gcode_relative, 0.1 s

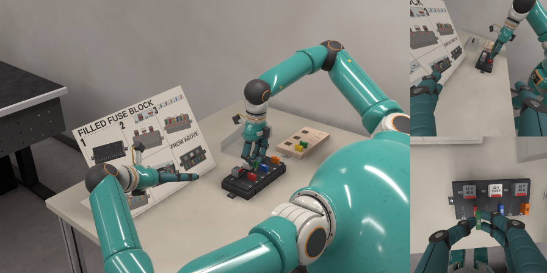R 422 -46 106, 8 -6 -99, 7 -100 6, 3, tips 0 -11 144, 12 9 146, -12 9 146. L 440 269 195, 18 -88 -44, -94 -29 19, 126, tips 0 75 145, 12 -74 147, -12 -74 147. Base. Camera -332 859 814, 64 -60 -47, -70 -72 -4

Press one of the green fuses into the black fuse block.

T1 G91 G1 X-1.0 Y12.1 Z-8.0 A0.0 B0.0 C0.0 S0.0
